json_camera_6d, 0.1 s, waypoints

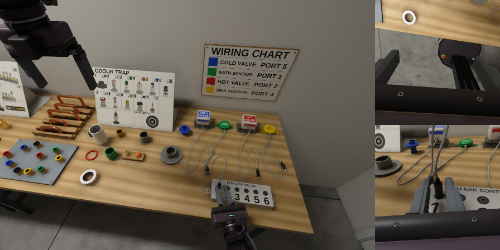R 125 239 643, -12 -62 77, 99 -8 8, 21. L -277 -97 395, 0 67 74, 100 5 -4, 110. Base. Camera 715, 0 -67 -74
{"right": {"position": [0.125, 0.239, 0.643], "rotation": [-0.013, -0.778, -0.628, 0.993, -0.084, 0.082], "gripper": 0.021}, "left": {"position": [-0.277, -0.097, 0.395], "rotation": [0.066, -0.742, 0.667, 0.998, 0.049, -0.044], "gripper": 0.110}, "base": [0.000, 0.000, 0.000]}

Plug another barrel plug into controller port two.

{"right": {"position": [0.128, 0.217, 0.603], "rotation": [-0.012, -0.823, -0.568, 0.994, -0.071, 0.082], "gripper": 0.021}, "left": {"position": [-0.278, -0.097, 0.394], "rotation": [0.066, -0.743, 0.666, 0.998, 0.049, -0.044], "gripper": 0.110}, "base": [0.000, 0.000, 0.000]}
